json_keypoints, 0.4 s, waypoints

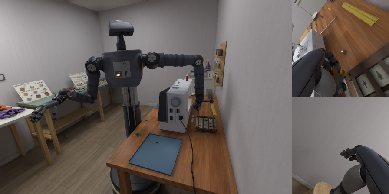R 449 -410 303, 52 -11 -85, 83 -17 53, 96, tips 15 -12 123, 21 106 124, 4 106 125, -13 107 122, -28 104 102. L -85 628 59, -4 -13 -99, 95 -32 0, 3, tips 17 -35 105, 18 -60 107, 7 -45 63, -10 -43 56, -22 -42 51. Base. Camera 1161 228 644, -95 -6 -30, -4 100 -7
{"right": {"points": [386.8, -397.0, 405.3, 400.6, -400.4, 272.8, 497.0, -420.6, 334.1], "thumb": [15.0, -12.1, 123.0], "index": [21.1, 105.7, 124.2], "middle": [4.0, 106.4, 125.3], "ring": [-12.5, 106.8, 121.6], "little": [-28.2, 104.4, 102.2]}, "left": {"points": [-79.6, 642.9, 178.1, -74.0, 624.1, 59.1, -95.5, 631.5, 59.1], "thumb": [16.6, -34.9, 105.3], "index": [18.5, -60.4, 106.9], "middle": [6.6, -44.9, 63.2], "ring": [-10.4, -42.6, 55.7], "little": [-21.9, -41.9, 51.0]}, "base": [0.0, 0.0, 0.000]}

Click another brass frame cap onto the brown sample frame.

{"right": {"points": [387.0, -396.5, 405.1, 400.7, -400.0, 272.6, 497.1, -420.1, 333.9], "thumb": [14.9, -12.0, 123.1], "index": [21.1, 105.6, 124.3], "middle": [3.9, 106.3, 125.3], "ring": [-12.6, 106.7, 121.6], "little": [-28.2, 104.3, 102.2]}, "left": {"points": [-79.1, 645.7, 180.5, -74.7, 627.2, 61.6, -93.6, 633.7, 61.6], "thumb": [18.7, -51.9, 96.1], "index": [22.1, -42.5, 94.0], "middle": [6.6, -44.4, 63.5], "ring": [-10.7, -42.7, 55.7], "little": [-21.1, -41.0, 51.8]}}
